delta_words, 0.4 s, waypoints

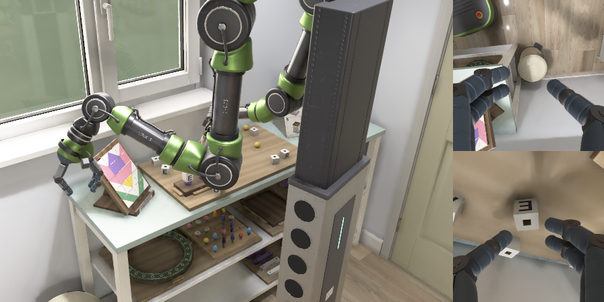R -68 996 1776, -36 93 12, -32 0 -95, 37, tips 0 -28 145, 12 27 146, -12 27 147. L -370 736 1077, 0 100 0, -88 0 -47, 43, tips 0 31 145, 12 -30 146, -12 -30 146. Base. Camera 1075, 2 49 87, 100 -3 0

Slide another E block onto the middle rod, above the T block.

R left 2 down 32 away 1 tipaway 0 open 6t500497500i500503500m500503500 L right 0 open 1t500500501i500501500m500501500 B500500500
